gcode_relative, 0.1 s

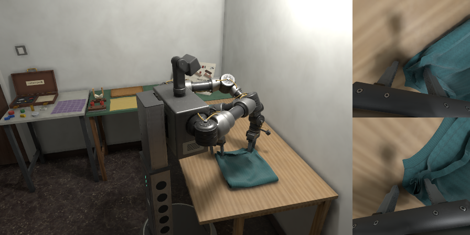R 303 22 23, 8 -10 -99, 61 -78 13, 59. L 529 -24 22, -12 -7 -99, -85 -52 13, 59. Base. Camera -413 -1165 1044, 31 82 -48, 93 -37 -4

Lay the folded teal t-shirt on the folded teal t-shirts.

T1 G91 G1 X0.4 Y0.3 Z-2.3
T2 G91 G1 X0.4 Y0.0 Z-2.4
